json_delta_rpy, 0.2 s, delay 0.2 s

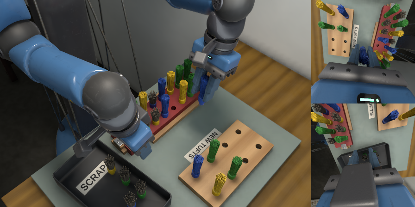R 431 -142 955, -1 24 -97, 100 3 0, 33. L 436 54 987, 2 -24 -97, -100 -3 -1, 25. Base. Camera 717 -353 1549, -46 42 -78, 68 74 0

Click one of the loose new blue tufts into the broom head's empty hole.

{"right": {"position": {"x": -13.0, "y": 16.8, "z": -0.1}}, "left": {"position": {"x": -27.7, "y": -1.5, "z": 0.0}, "grip": 0.00}}
